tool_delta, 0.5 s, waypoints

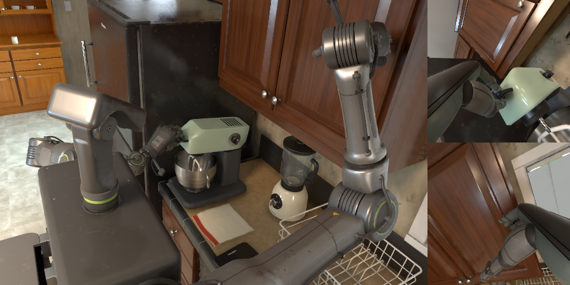R 324 185 816, -8 44 90, 95 -24 20, 114, tips 18 -13 147, 25 124 148, 5 125 149, -15 125 145, -33 123 122. L -102 729 1298, 47 37 80, -37 91 -20, 0, tips 19 -45 147, 24 -59 147, 5 -65 149, -15 -61 144, -33 -63 130. Camera 1965, 3 50 87, 100 -6 0

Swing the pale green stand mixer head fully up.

R500500500 L503386505494500503500t502469486i500510496m501508496r501504498l500499500
